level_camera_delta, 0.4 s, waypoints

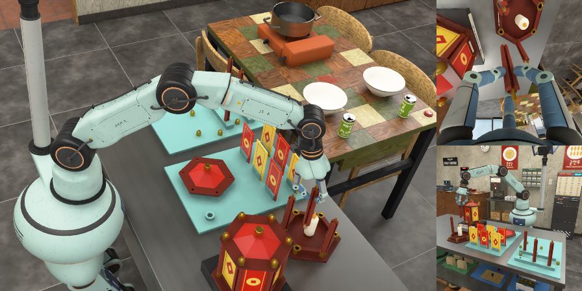R 358 1074 943, 22 97 -12, 97 -22 -5, 18, tips 0 -16 146, 15 8 146, -16 9 146. Base. Camera 2186, 5 69 72, 100 -8 0

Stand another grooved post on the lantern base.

R500581500500500500485t500510495i486494493m514494493 B500500500
